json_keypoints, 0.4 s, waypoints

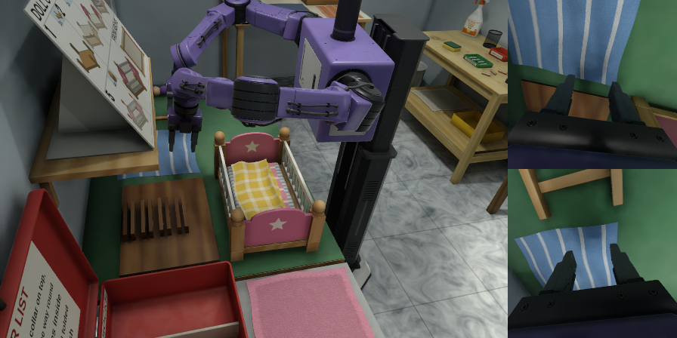R 524 -138 86, 14 1 -99, -99 -8 -14, 55. L 510 53 86, 14 1 -99, -99 -8 -14, 55. Base. Camera 445 1026 793, -13 -76 -63, -99 12 5
{"right": {"points": [507.5, -138.7, 205.1, 561.0, -135.0, 91.4, 487.0, -140.9, 81.1]}, "left": {"points": [493.4, 51.9, 204.5, 472.9, 50.2, 80.5, 546.8, 56.4, 90.8]}, "base": [0.0, 0.0, 0.000]}

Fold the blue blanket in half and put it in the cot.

{"right": {"points": [578.3, -134.2, 146.9, 624.3, -129.7, 29.9, 549.8, -136.0, 24.4]}, "left": {"points": [563.6, 57.4, 146.1, 535.1, 54.9, 23.8, 609.5, 61.2, 29.2]}, "base": [-0.2, 0.0, 0.000]}
